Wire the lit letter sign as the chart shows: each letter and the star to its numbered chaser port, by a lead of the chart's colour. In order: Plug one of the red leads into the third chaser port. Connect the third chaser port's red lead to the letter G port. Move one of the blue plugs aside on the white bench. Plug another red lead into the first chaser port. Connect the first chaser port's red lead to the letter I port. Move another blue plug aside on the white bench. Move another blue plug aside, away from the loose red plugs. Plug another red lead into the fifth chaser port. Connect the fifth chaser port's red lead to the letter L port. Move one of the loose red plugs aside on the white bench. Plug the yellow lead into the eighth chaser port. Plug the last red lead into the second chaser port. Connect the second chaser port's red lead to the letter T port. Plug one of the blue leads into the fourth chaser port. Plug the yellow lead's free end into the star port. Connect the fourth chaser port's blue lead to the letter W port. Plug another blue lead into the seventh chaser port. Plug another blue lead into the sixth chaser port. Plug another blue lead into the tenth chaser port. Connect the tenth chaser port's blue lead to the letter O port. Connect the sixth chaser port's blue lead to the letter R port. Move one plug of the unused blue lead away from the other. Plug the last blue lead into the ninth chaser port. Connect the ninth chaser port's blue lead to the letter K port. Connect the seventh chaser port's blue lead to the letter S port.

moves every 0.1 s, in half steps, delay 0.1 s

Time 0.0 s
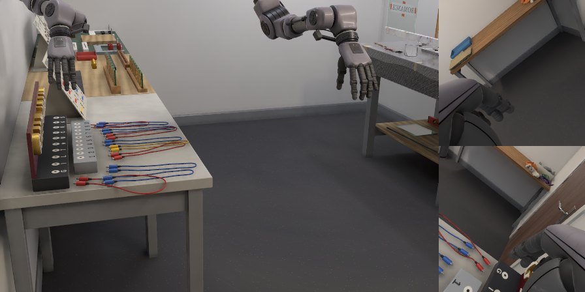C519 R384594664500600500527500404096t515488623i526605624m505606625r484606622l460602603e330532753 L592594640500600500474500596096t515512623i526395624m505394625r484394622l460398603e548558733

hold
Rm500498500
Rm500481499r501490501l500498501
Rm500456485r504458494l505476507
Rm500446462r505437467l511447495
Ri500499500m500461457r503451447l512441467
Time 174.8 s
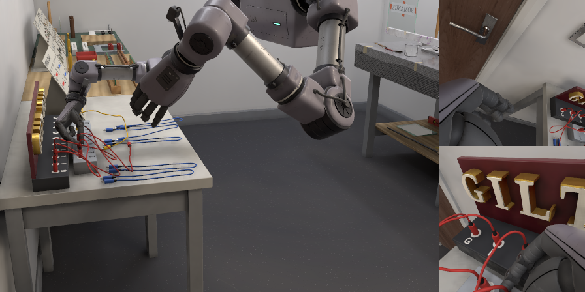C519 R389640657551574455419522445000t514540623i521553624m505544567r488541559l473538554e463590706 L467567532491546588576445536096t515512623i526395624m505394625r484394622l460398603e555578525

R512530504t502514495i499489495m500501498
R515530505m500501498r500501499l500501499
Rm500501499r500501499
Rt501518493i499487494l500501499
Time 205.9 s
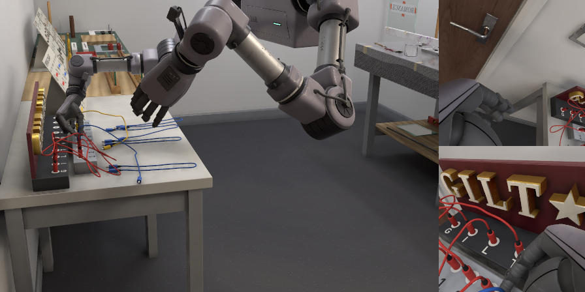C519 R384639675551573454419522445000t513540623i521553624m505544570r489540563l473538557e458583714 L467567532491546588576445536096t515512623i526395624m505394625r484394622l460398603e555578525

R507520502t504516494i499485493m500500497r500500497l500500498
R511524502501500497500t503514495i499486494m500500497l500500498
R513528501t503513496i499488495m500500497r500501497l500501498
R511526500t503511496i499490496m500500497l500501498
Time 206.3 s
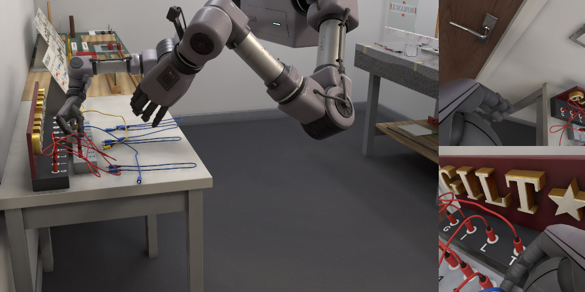C519 R384641676551573454419522445000t514539623i521553624m505544567r489540559l473538554e458582713 L467567532491546588576445536096t515512623i526395624m505394625r484394622l460398603e555578525

R513530501t502511497i499491497m500500497r500501498l500501498
R515530501t501510497i499492497m500501498r500501498l500501498
Rt501511497
Rt501511497m500501499r500501499l500501499
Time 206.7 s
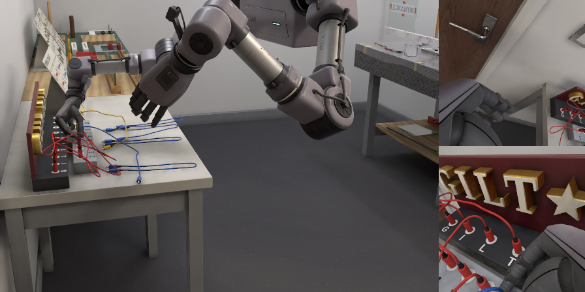C519 R383641676551573454419522445000t516537624i521552624m505544563r488542557l472539552e457582712 L467567532491546588576445536096t515512623i526395624m505394625r484394622l460398603e555578525

R520528501t500510497i499494498
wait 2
R511514500t500508498i500496498m500500501r500500501
R501500502502500499500t500501499i500502500m500499505r500499504l500499503
R491490510501498502500t500494500i501509501m500499506r500500507l500499505
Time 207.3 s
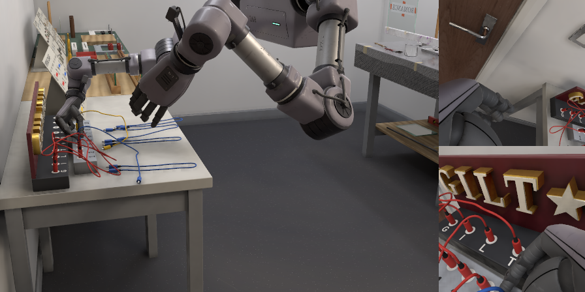C519 R383641676551573454419522445000t515537624i521553624m505545563r488543556l472540551e457582712 L467567532491546588576445536096t515512623i526395624m505394625r484394622l460398603e555578525

R483480517500492506500t500491500i501510501m500498508r500498509l501498507
R479464518497484516500t500492501i501508501m500500507l500498506
R485454512496476525500l500499503
R501452508495466534500i500501500
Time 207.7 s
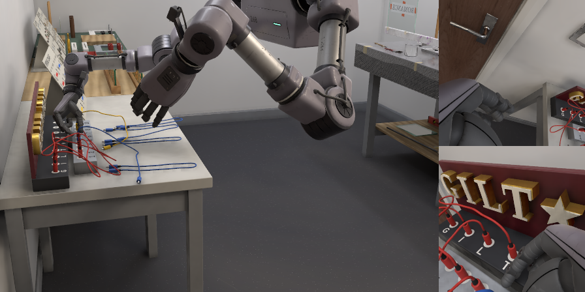C519 R381638678551574456421520442007t515531624i522562625m505543571r489541565l473538558e454579712 L467567532491546588575445536096t515512623i526395624m505394625r484394622l460398603e554578525

R515456507494460541500m500500501
R529466510491460544500
R542476515491460544500t500501500
R549484518491460546500
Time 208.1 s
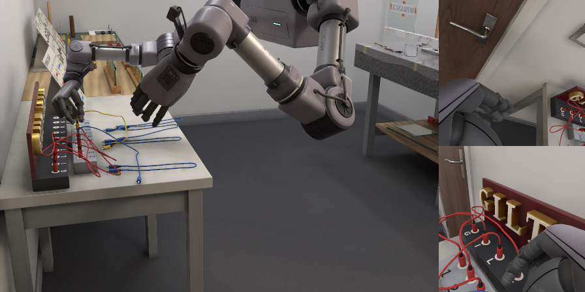C519 R381629680539585465435498424011t515528625i522564625m505544574r489540566l473538559e458579721 L467567532491546588576445536096t515512623i526395624m505394625r484394622l460398603e555578525

R553490521492460548500
R558494524490462548500
R558496525489464547500
R561498527490464548500
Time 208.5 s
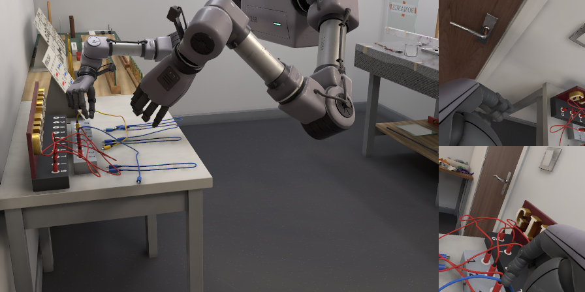C519 R392626685515594468469474409010t515529625i522564625m505544574r489540566l473538559e469577737 L467567532491546588576445536096t515512623i526395624m505394625r484394622l460398603e555578525

R563502526491466550500
R563506528490466553500
R562512528490468553500
R557520528490468553500
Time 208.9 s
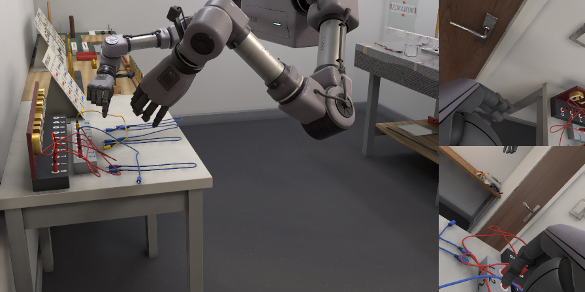C519 R403626689493593464499464407010t515529625i522564625m505544574r489540566l473538559e478565754 L467567532491546588576445536096t515512623i526395624m505394625r484394622l460398603e555578525

R554530525491470552500
R542548521491474550500
R529566515492476548500
R507576506494480541500
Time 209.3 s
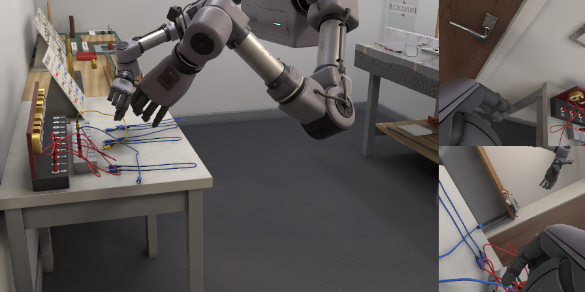C519 R414632695465581453537466414010t515529625i522564625m505544574r489540566l473538559e482557761 L467567532491546588576445536096t515512623i526395624m505394625r484394622l460398603e555578525

R482574496497486531500
R462558490499492520500
R455540487500496511500
R457524488501498504500
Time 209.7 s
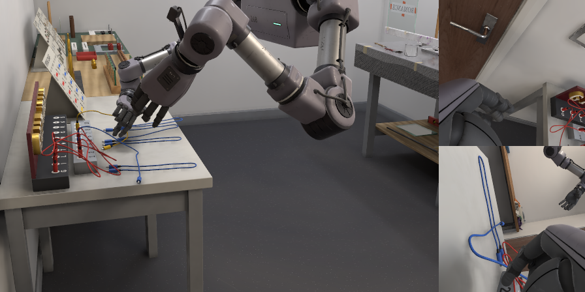C519 R412646694453569445553473420010t515529625i522564625m505544574r489540566l473538559e485574751 L467567532491546588575445536096t515512623i526395624m505394625r484394622l460398603e554578525

R466512489
R481506494
hold
hold
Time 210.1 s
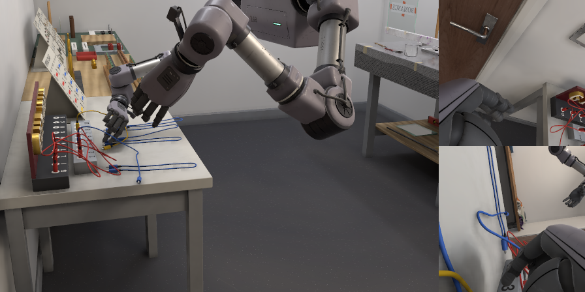C519 R404649692452568445555474420010t515529625i522564625m505544574r489540566l473538559e481581743 L467567532491546588576445536096t515512623i526395624m505394625r484394622l460398603e554578525

hold
R497510499501500502500
R495520498
R497526497
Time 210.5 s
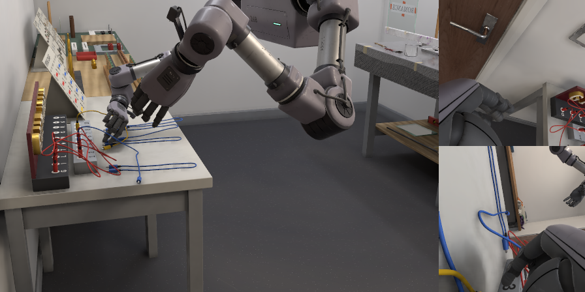C519 R404650692452568445555475420010t515529625i522564625m505544574r489540566l473538559e481581742 L467567532491546588576445536096t515512623i526395624m505394625r484394622l460398603e555578525

R499526498
R499524498
R499520498500500500500
R500512500t501498500
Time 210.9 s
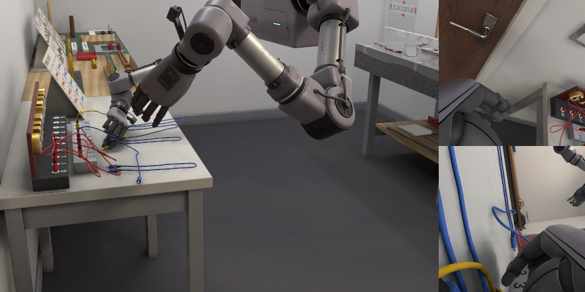C519 R404655691451568445555475420009t514530624i522564625m505544574r489540566l473538559e479584738 L467567532491546588576445536096t515512623i526395624m505394625r484394622l460398603e555578525

Rt503495501
Rt504494501
Rt505493501
Rt505496501i500499500
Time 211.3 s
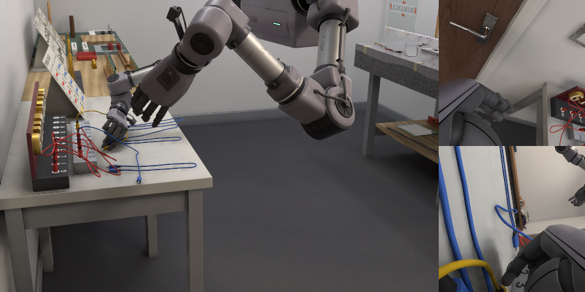C519 R403656691451568445555475420006t512533623i522564625m505544574r489540566l473538559e479584737 L467567532491546588576445536096t515512623i526395624m505394625r484394622l460398603e555578525

Rt503501501i499496500
hold
Rt503501501i500495500
Rt503502501i500494500
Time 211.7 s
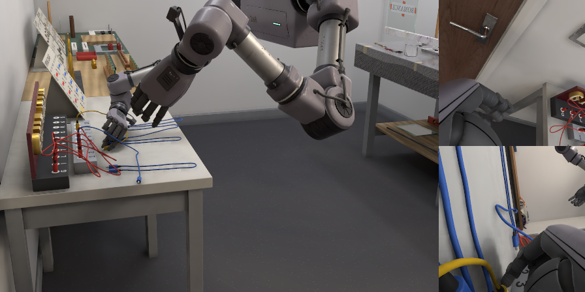C519 R403656691451568445555475420004t512534623i522563626m505544574r489540566l473538559e479584737 L467567532491546588576445536096t515512623i526395624m505394625r484394622l460398603e555578525

Rt503503501i499493500
Rt503504500i499491499
Rt503505500i499489498
Rt502502500i499491498
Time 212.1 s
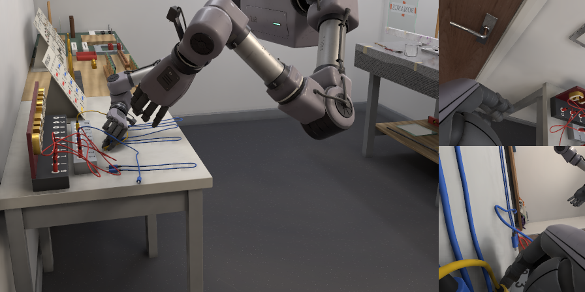C519 R403655691451568445555475420001t513536624i522560627m505544574r489540566l473538559e479584737 L467567532491546588576445536096t515512623i526395624m505394625r484394622l460398603e555578525

R502502499t502506498i499489496m500500499r500500499l500500499
R500492500t503510496i499485494m500500497r500500497l500500497
R501478502t503513496i499484494
R499466503t503511497i499490497m500500497r500500497l500500498
